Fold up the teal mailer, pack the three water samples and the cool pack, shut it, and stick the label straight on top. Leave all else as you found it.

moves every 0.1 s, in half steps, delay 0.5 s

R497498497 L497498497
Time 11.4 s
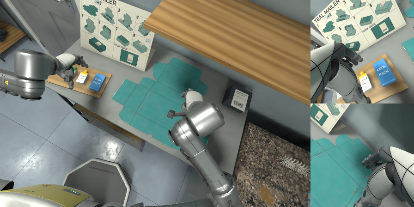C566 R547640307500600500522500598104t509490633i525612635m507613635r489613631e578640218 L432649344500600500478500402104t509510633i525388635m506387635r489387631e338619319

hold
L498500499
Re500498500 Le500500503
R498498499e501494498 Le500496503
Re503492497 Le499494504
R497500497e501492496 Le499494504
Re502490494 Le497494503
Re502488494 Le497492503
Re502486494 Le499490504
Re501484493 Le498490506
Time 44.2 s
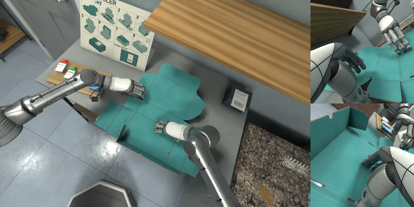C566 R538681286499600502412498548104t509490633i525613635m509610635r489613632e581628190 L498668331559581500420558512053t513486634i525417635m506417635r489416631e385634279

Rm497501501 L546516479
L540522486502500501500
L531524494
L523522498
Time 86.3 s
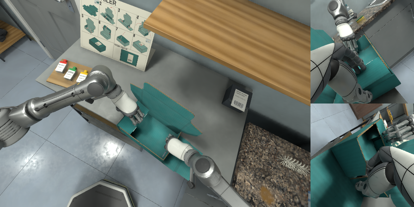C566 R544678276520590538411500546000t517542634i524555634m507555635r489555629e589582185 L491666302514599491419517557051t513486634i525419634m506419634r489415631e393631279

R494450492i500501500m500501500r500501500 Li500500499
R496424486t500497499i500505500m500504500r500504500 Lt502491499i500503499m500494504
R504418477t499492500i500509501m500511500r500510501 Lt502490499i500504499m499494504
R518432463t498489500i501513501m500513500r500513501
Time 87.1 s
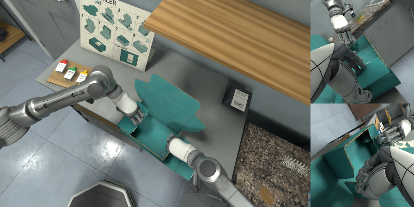C566 R544666274519591538411500546006t517538633i524560634m507559635r489559629e589573182 L491666302513599492419515557052t513484634i525415635m507417634r489415631e393631280

R529504441507518532500t499495500i500505500r500507500 L501516496
R516508453509522533500e499526426 Lt502491499m499499503
R508510462509522530500e496520442 Lm499500502
R504512467507520529500
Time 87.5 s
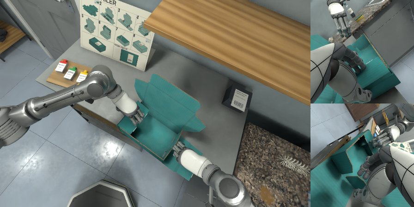C566 R553657261517591538412496548036t514524634i525576635m507576635r489576631e590567165 L491665302512599492419515557051t513483634i525416635m507416635r489415631e393631280

R505514465507520532500 Lm500501502
R504514461509522536500 Lt502491499m500502501
R502516460509524536500 Lm500503501
R502520463509524536500
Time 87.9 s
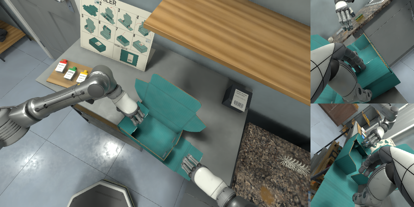C566 R557658249501591542423474558049t513518634i525583635m507584635r489584631e591574143 L492665302512599493419514557052t513482634i525416635m507413637r489415631e393631280

R504540467509522533500 Lm499504501
R503564474505518528500 Lm499505501
R503586487503512518500
R503596497 Lt502490499m500506501
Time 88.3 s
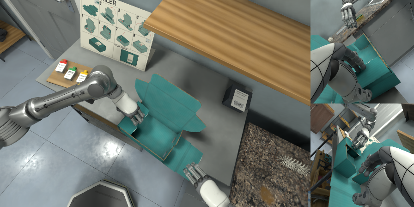C566 R557660241485586549443452567050t513518634i525583635m507584635r489584631e590576133 L492666302512599492419514557052t513482634i525416635m507413636r489415631e393631280

R502570501
R499530502 Lm500507500
hold
Lm499508500
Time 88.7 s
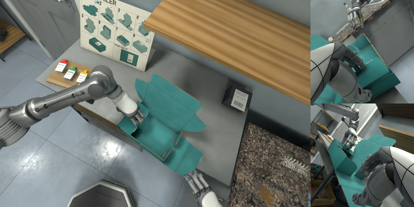C566 R558671235474578557466437570050t513518634i525583635m507584635r489584631e591581132 L492666302512599493419514557052t513482634i525416635m506413636r489415631e393631280

Lm499509500
hold
R500498500 Lm499510500
R500496500 Lt502489499
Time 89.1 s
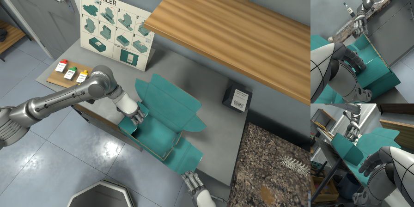C566 R558683235473577557468437570050t513518634i525583635m507584635r489584631e592593135 L492666302512599493419514557052t513483634i525416635m507413636r489415631e393631280

Lm500511500
hold
Lm500512499
hold
R498500506 Lt502488499m499512499
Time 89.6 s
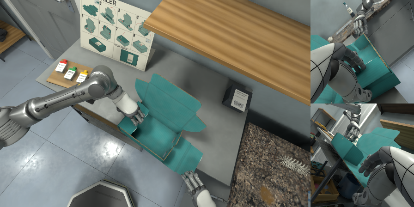C566 R558683235473578557467437570050t513518634i525583635m507584635r489584631e592593135 L492666302512599493419514557052t513483634i525416635m506413636r489415631e393631280

R496500523 Lm499513499
R496496539
R495480537500496500500 Lm500514498
R491460529498490499500
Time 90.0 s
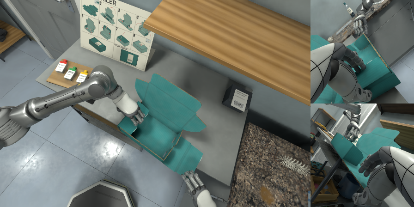C566 R558683235473578557467437570050t513518634i525583635m507584635r489584631e592593135 L492666302512599493419514557052t513483634i525416635m507414636r489415631e393631280

R486440523498486499500 Lt502487498
R479426522498484499500 Lm499515498
R471424528497482497500t500503500 Lt502486498
R465426539495480496500
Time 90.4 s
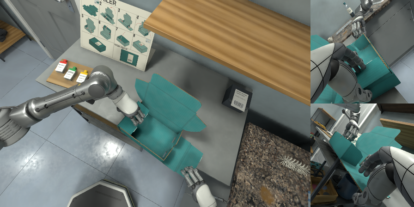C566 R558682241473578557467437570050t513518634i525583635m507584635r489584631e593595137 L492666302512599493419514557052t513483634i525416635m506414636r489415631e393631280

R459432546494480495500t501504500
R455440551492480494500 Lt503485498
R448448556488478490500t501505500 Lm500514499
R440458557483476486500e501472589 Lt503485499
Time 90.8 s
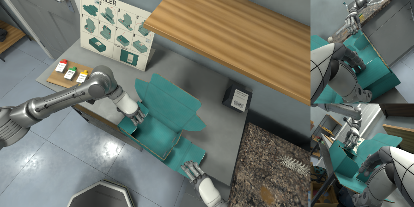C566 R555669246468579553459439568052t513515634i525583635m507584635r489584631e593589138 L492666302512599493419514557052t513484634i525416635m506415635r489415631e393631280

R435470553483478486500e496466598 Lm501513499
R438478547486480486500
R447488536489484488500
R462486523494490492500
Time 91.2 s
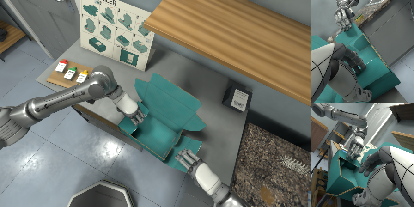C566 R546655255465584542446445564051t513517634i525583635m507584635r489584631e593585144 L492666302512599493419514557050t513483634i525416635m506416635r489415631e393631280

R492466506497496497500
R518448491 L497514497t503486498
R534450481 L496508499
R546464476500498500500 L493502499
